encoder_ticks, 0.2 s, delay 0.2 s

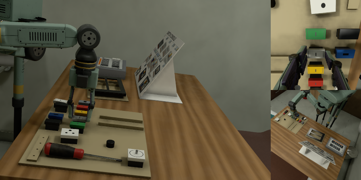R joints 95 101 -78 121 -75 95 -80, 563 -221 50, 0 -1 -100, -96 -29 0, 44. Torso joints 584. Base. Camera 939 -1144 454, -21 93 -29, 96 26 14
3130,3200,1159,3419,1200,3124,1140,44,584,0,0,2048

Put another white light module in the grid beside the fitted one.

3130,3203,1165,3417,1206,3127,1140,33,584,0,0,2048
